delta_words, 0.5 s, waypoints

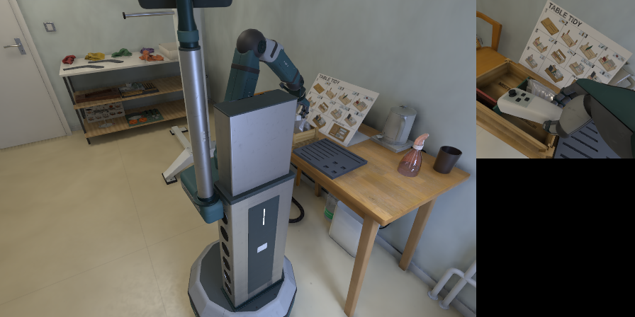R 293 577 1241, -22 97 13, 88 14 45, 29, tips 15 25 124, 23 70 125, 6 68 124. Base. Camera 1475, -1 56 83, 100 2 0

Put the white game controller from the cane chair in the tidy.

R right 2 down 23 near 1 tipaway 1 close 15t504532488i499482495m499485494
